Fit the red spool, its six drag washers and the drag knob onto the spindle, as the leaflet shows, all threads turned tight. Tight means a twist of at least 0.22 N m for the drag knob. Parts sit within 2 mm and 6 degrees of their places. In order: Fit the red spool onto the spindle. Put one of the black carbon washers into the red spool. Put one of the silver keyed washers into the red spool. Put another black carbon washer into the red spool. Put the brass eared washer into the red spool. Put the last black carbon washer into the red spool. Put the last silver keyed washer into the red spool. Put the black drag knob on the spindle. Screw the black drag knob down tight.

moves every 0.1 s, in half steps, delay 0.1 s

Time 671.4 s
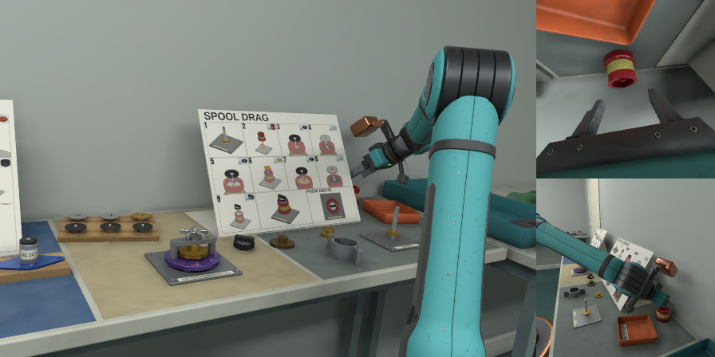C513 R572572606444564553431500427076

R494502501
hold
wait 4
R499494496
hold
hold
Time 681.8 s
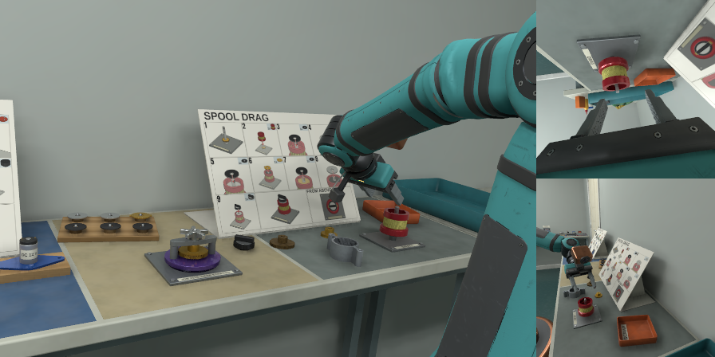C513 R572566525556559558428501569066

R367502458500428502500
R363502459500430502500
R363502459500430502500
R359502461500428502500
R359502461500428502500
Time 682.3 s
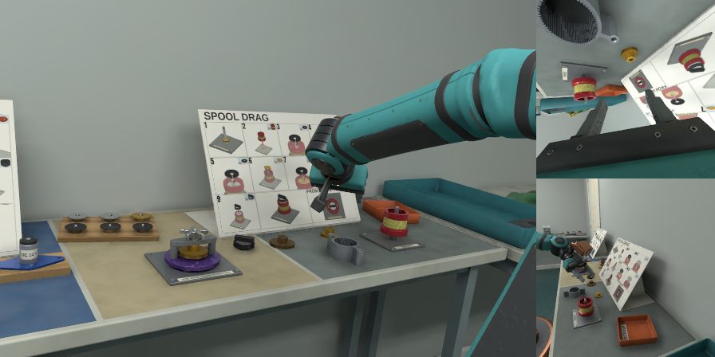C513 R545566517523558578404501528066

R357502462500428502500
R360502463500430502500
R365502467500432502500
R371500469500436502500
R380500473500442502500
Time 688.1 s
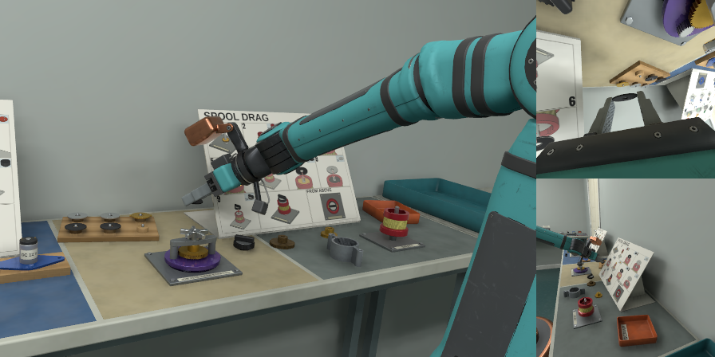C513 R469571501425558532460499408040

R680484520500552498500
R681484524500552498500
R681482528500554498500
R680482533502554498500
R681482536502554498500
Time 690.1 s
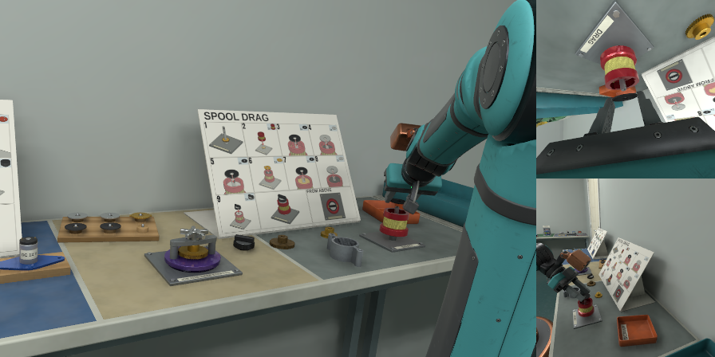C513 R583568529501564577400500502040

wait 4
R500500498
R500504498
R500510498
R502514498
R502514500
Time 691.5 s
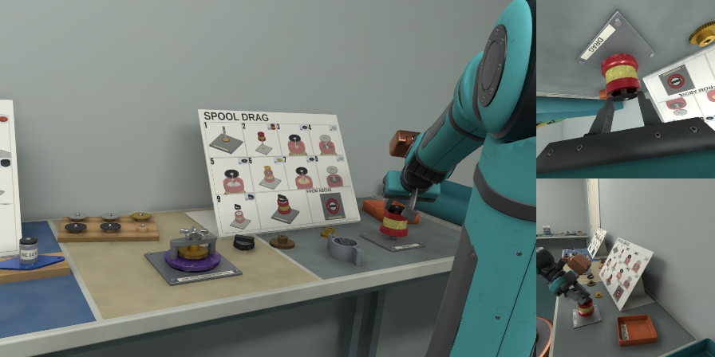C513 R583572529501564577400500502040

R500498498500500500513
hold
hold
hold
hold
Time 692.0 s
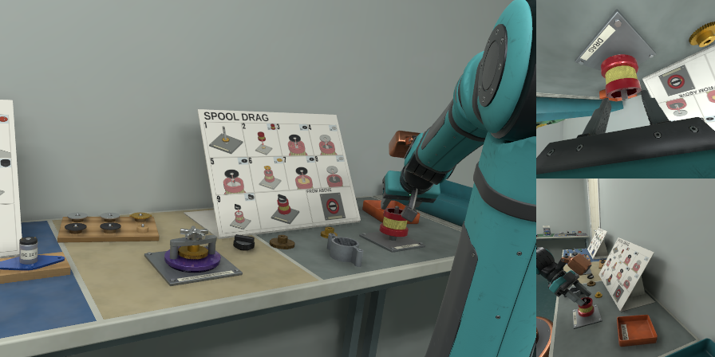C513 R583572529501564577400500502053

R502498498
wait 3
R497476496502500502500
R489456494504498501500
R455438481508488500500
R419438462512478500500
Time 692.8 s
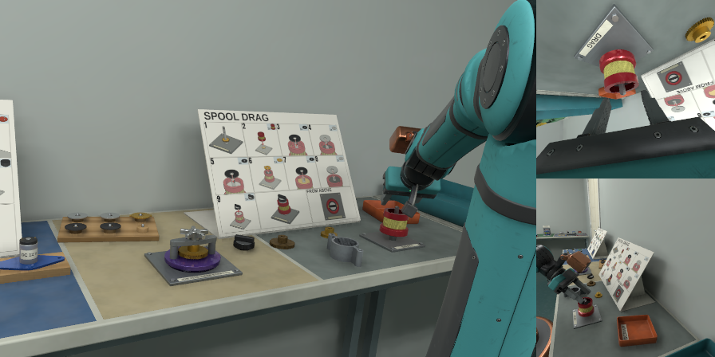C513 R582568529501563578400500501053

R378454443510466500500
R355474432506460501500
R340492429502456502500
R334502428502454502500
R331508431500454502500
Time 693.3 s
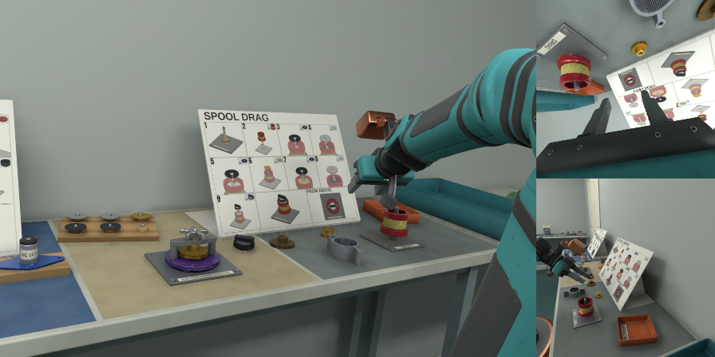C513 R556561517482559579403501477053

R328508435500454502500
R325508444498454502500
R323510453498454502500
R323510461498454502500
R320510469498454502500
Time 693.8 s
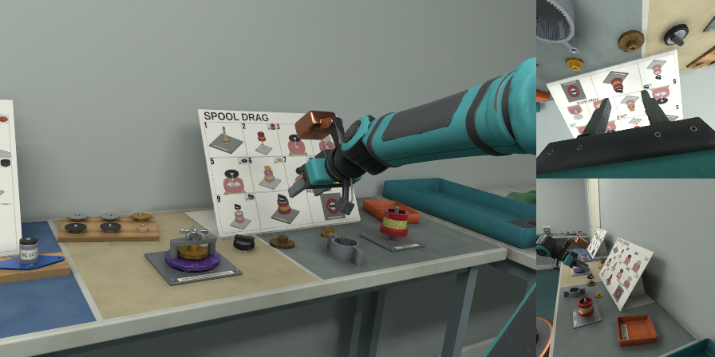C513 R521563506459559569414501448053

R320510478500456502500
R320510486500458502500
R319508494500458502500
R321508502498460502500
R321508512498460502500
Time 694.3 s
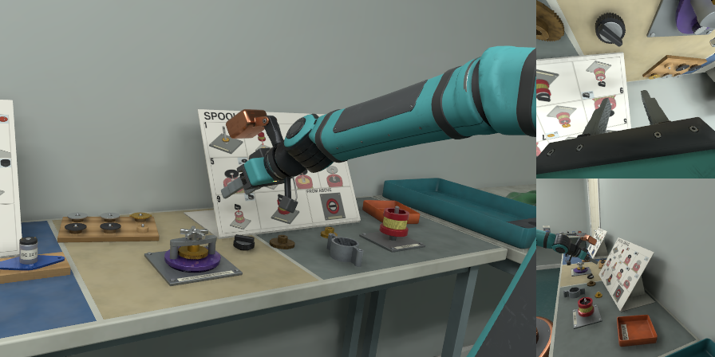C513 R485566503440559554433501426053

R322508518498462502500
R323508522500462502500
R325508524500462500500
R329512525500462500500
R335518524498464498500
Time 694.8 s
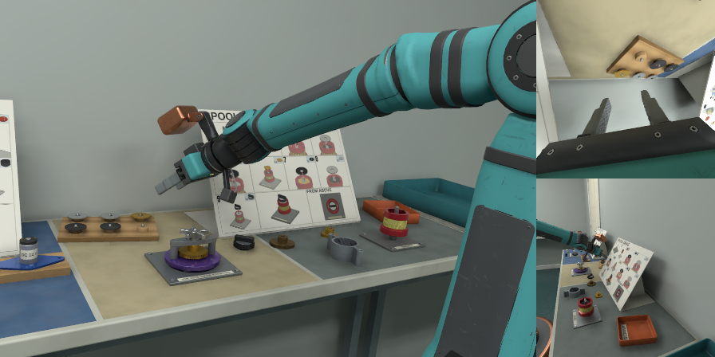C513 R449568507428559536455500411053

R359526521497470496500
R387534515497476495500
R424534509497484495500
R456532505497490495500
R480524502
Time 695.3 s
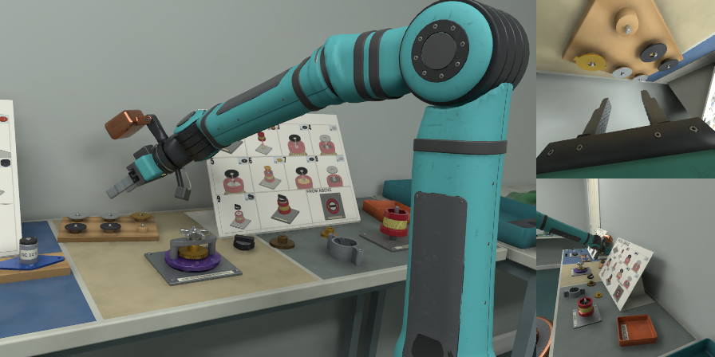C513 R424574510425563522472500404053

R494516501499498496500
R500506500500498498500
hold
hold
hold
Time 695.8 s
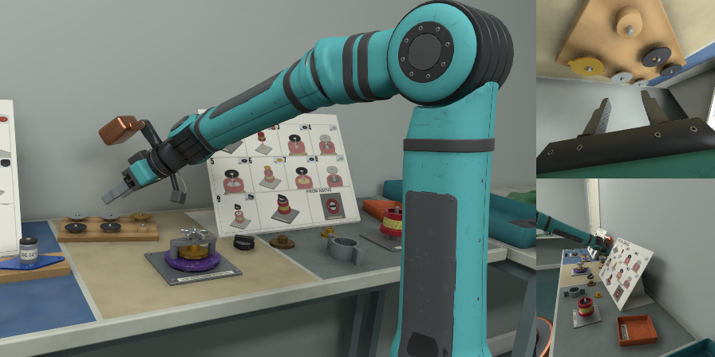C513 R422577511426565520474500404053

hold
R496508501
R490520502
R484536503
R484546503
R490544502
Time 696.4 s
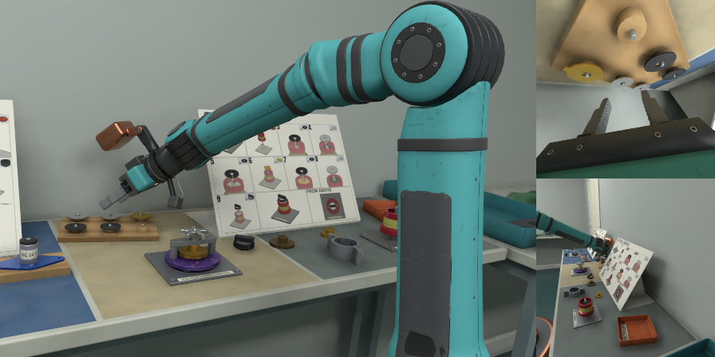C513 R420581511426565520474499404053

R496538501
R502524500
hold
hold
hold
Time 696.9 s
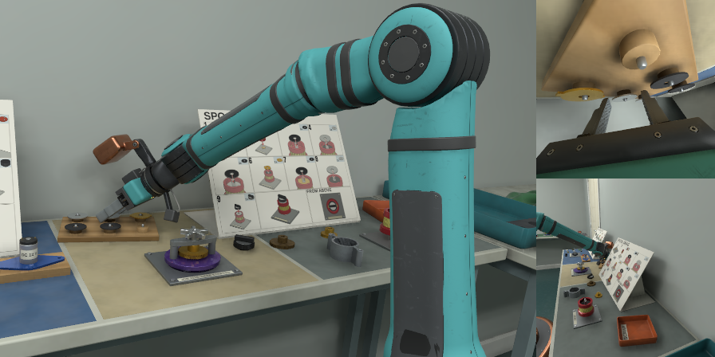C513 R419587511426565520474500404053

R502496500500500500460
R502496500500500500460
R502496500500500500460
R502496500500500500490
R502494500500500500490
R502482500500500502490
R504464499500502502500
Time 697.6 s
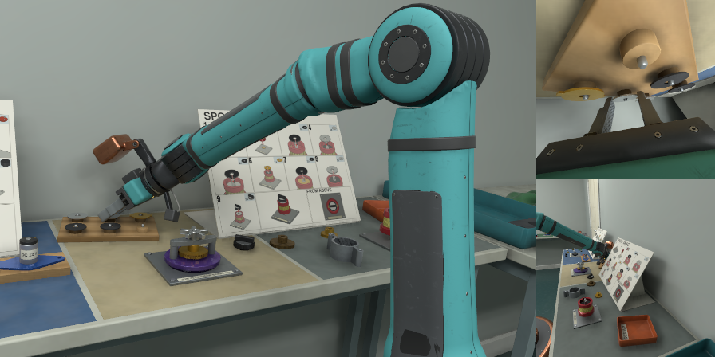C513 R419587512426565520474500404040

R520442496503506505500
R544428493504514509500
R585426487504526511500
R623434483504536509500
R651448479503546505500
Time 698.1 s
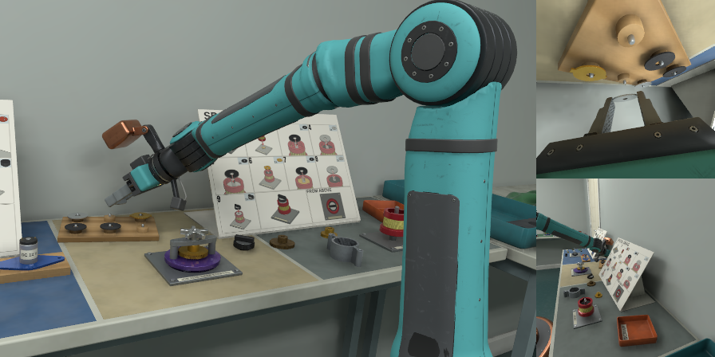C513 R428576511425560528465500406040

R665464478502550502500
R669474480502552500500
R669478480500552500500
R666480484500550500500
R663480487500550500500
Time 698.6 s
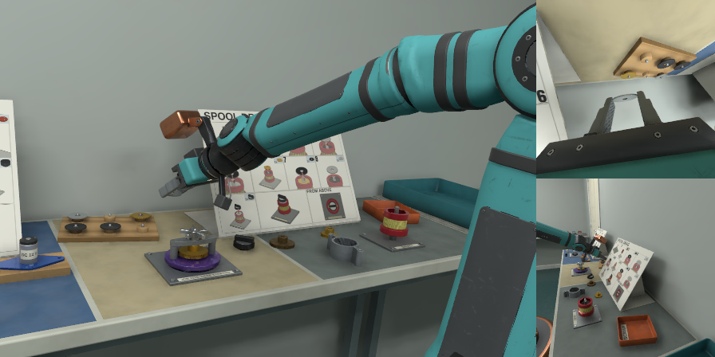C513 R457569507436559550438499422040

R662482491502552498500
R666480495502554498500
R673478499502556498500
R680476504500558498500
R684476509500560498500
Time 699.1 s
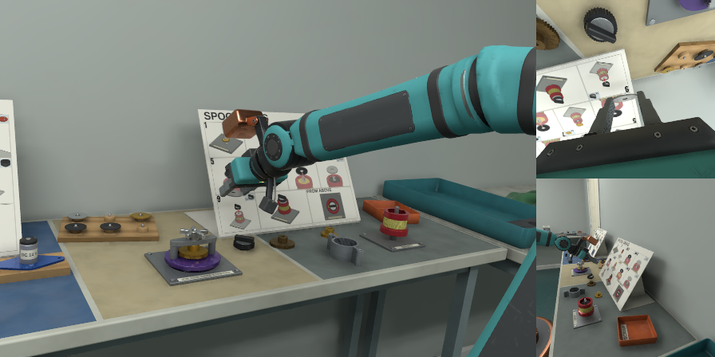C513 R491566505458559569414499448040

R685476515502562498500
R686476521502564498500
R686474529502566498500
R682474540500568498500
R678472551500568498500
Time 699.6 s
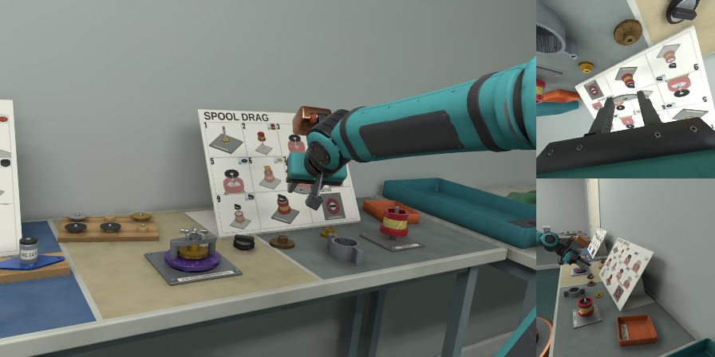C513 R528561508489559580401499488040

R676474560500568498500
R675478566500570498500
R671490567500568498500
R665506566496568499500
R640528555494558499500
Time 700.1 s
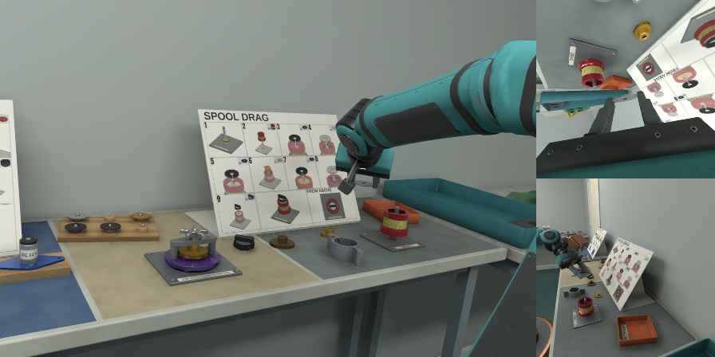C513 R563557520526560576406498534040

R608548541492544502500
R568554525492528502500
R537548511494516501500
R517536503496508501500
R506524499
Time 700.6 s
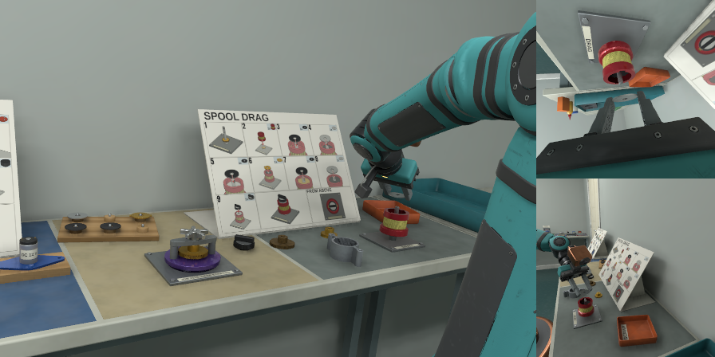C513 R583565529546564562420499560040

hold
hold
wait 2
R500498500
hold
hold
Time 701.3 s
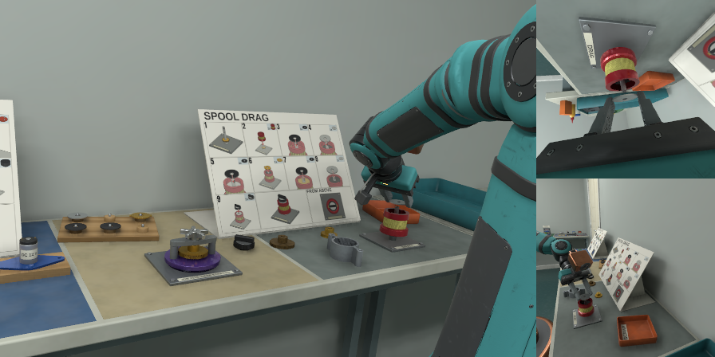C513 R584569529547564561421500561040

R500498498
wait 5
R499498496
hold
hold
hold
R500500498
R500504498
R500508498
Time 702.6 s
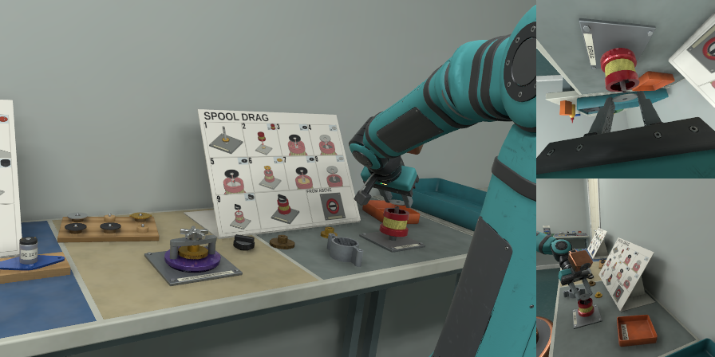C513 R584569528547564561421500561040

R502512498
R502512498
R502512498
R500508498
hold
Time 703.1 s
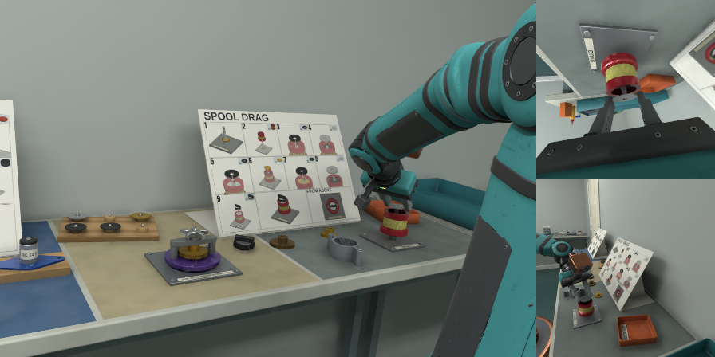C513 R584571528547564561421500561040

hold
hold
hold
R500498498500500500513
hold
hold
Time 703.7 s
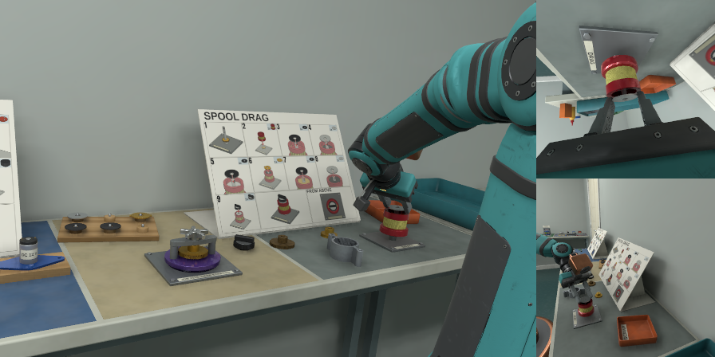C513 R584572528547564561421500561048

hold
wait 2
R493480497504498497500
R480462494507494494500
R440456488509484494500
R398464478509472494500
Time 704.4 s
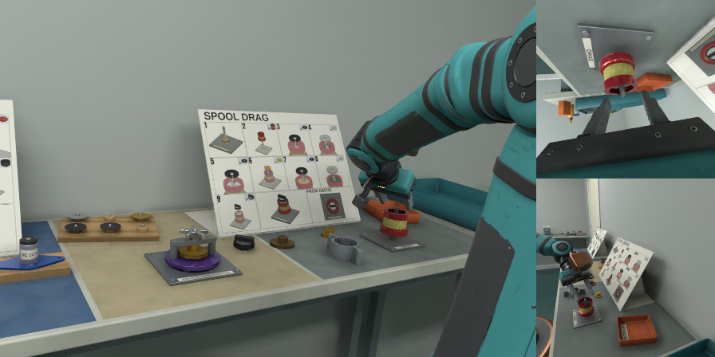C513 R582569528547562563420500559053

R357480472507462496500
R334492467504456499500
R323498465502452500500
R319502464500452500500
R319504462500452502500
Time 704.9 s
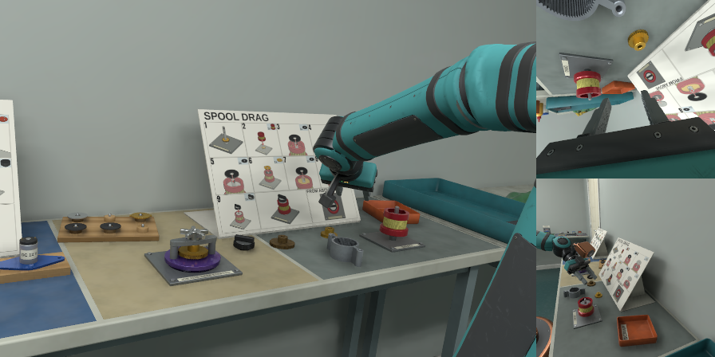C513 R552566522529558576407500536053

R319504462498452502500
R318504460498450502500
R318502460498450502500
R318502460500450502500
R318502458500450502500
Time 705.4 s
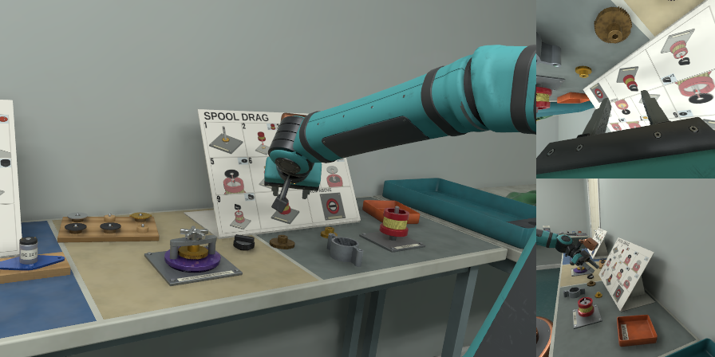C513 R515567515503559581400501503053

R318504458500450502500
R317504456498450502500
R317504456498450502500
R317502456498452502500
R317502456500452502500
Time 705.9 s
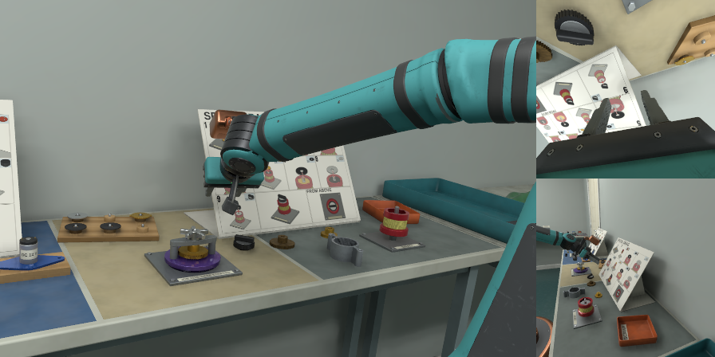C513 R478567506476559577405501469053

R319502453500452502500
R321506453498450500500
R327512454498452500500
R349522460496458499500
R377530466493466497500
